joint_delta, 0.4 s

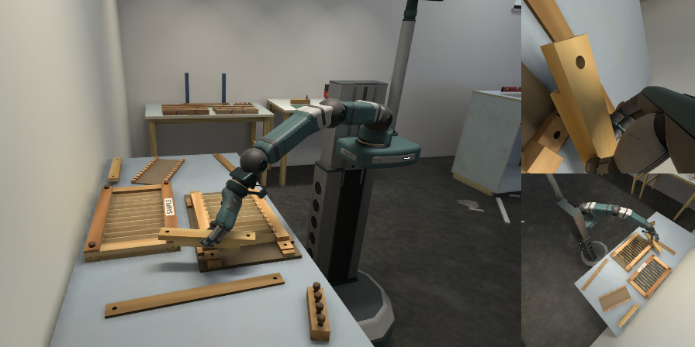R joints 65 74 38 26 -61, 384 -751 97, -34 -52 -78, 92 -34 -18, 33, tips 15 22 124, 21 71 126, 4 70 125. Torso joints 681. Base. Camera 1195 -919 617, -87 33 -37, 34 94 5

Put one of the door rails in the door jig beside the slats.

R499500498501501485t503526492i499481495m500491497 B384491589
